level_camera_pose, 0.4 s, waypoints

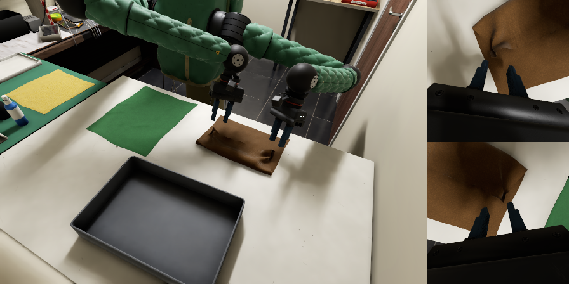R 44 554 654, -20 90 -38, -96 -27 -12, 36. L 235 554 550, -21 90 -38, -42 27 87, 36. Base. Camera 1404, 3 72 69, 100 -4 0
R511639414480590462404473488036 L559639387479590462458527587036 B500500500

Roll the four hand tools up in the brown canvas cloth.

R516639420492599485426484434036 L562639395491599486515516598036
